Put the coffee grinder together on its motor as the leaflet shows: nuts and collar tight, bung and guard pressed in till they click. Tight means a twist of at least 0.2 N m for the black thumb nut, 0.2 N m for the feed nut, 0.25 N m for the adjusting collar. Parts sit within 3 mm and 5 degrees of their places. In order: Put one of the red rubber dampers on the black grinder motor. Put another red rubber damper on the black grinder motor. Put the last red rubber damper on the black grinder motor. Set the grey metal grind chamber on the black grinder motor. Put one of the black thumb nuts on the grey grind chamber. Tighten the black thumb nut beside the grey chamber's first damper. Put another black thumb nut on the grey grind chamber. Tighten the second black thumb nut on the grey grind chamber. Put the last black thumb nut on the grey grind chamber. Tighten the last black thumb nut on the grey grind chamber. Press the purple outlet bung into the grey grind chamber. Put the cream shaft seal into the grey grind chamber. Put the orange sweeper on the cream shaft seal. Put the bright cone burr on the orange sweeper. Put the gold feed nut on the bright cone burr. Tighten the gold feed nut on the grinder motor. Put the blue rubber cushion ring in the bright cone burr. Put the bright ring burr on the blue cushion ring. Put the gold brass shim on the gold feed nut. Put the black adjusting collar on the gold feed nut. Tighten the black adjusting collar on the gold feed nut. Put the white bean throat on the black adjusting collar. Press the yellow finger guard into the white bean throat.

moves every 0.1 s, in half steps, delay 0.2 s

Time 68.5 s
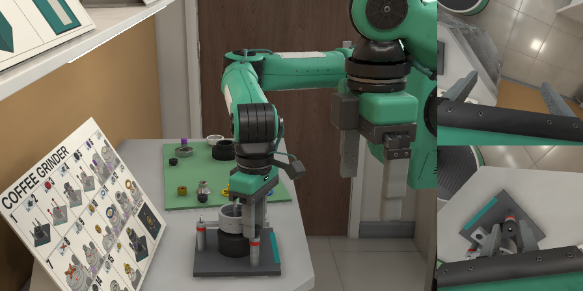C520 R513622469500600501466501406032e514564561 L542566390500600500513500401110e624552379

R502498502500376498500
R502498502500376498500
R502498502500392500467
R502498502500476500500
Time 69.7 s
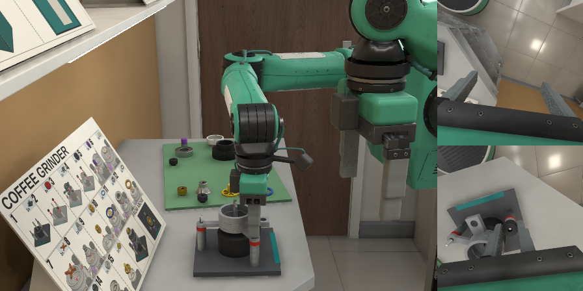C520 R513622469500600501465501406025e514564561 L542566390500600500513500401110e624552379

R504498502498624502500
R502498502498624502500
R502498502498624502500
R502498502498622502500
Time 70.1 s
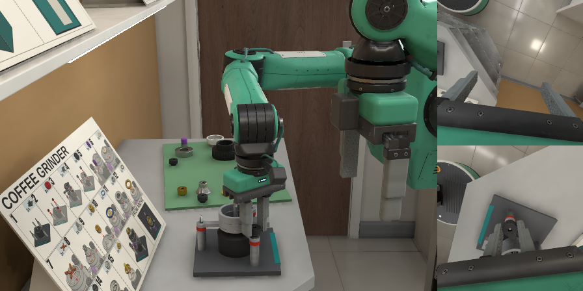C520 R513622469500600501405501468025e514562561 L542566390500600500513500401110e624552379

R502498502500624502500
R502498502500624502500
R502498502500624502500
R502498502500626502500
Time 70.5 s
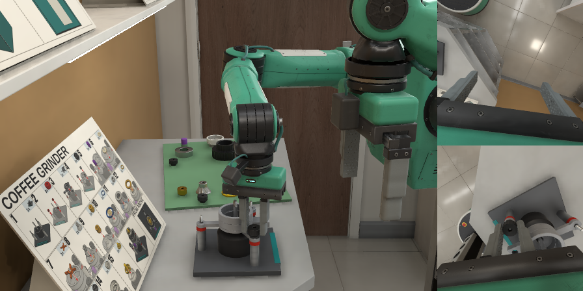C520 R513622469501600501415500553025e514560561 L542566390500600500513500401110e624552379

R502500502500624502500
R502500502502624502500
R502500502502622502500
R502500502502624502500
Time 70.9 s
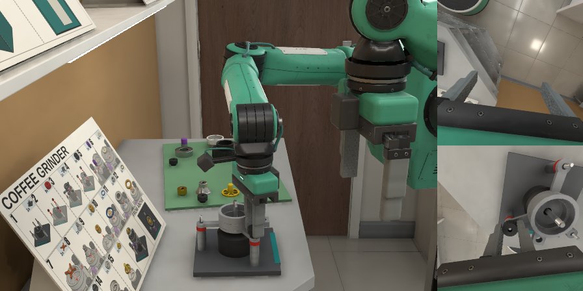C520 R513622469501600500488500599025e515558561 L542566390500600500513500401110e624552379

R502500502500624502500
R502500502500624502500
R502500502500614502500
R504500502500574502500
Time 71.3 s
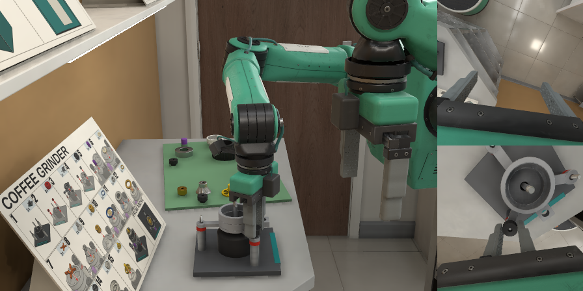C520 R513622469500600501570499572025e515555561 L542566390500600500513500401110e624552379

R504500502500528500500
R504500502500506500500
hold
hold
